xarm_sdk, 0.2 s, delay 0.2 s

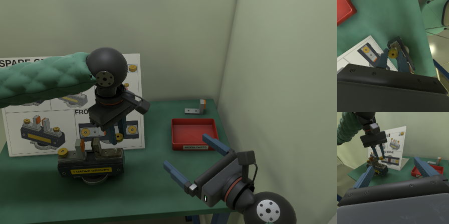R 551 -246 1076, 66 75 -7, 75 -66 4, 110. L 615 -55 1030, 0 0 -100, -87 49 0, 25. Camera 160 -253 1539, 74 10 -66, 15 -99 2
right.set_servo_cartesian([551.3, -246.2, 1076.3, 148.2, -85.2, 80.7])
right.set_gripper_position(850)
left.set_servo_cartesian([615.5, -55.3, 1029.7, 180.0, -0.1, -119.2])
left.set_gripper_position(191)

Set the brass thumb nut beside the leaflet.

right.set_servo_cartesian([551.9, -246.6, 1076.1, 147.2, -85.1, 81.6])
left.set_servo_cartesian([642.3, -89.9, 1015.7, 180.1, -0.2, -158.6])
left.set_gripper_position(2)
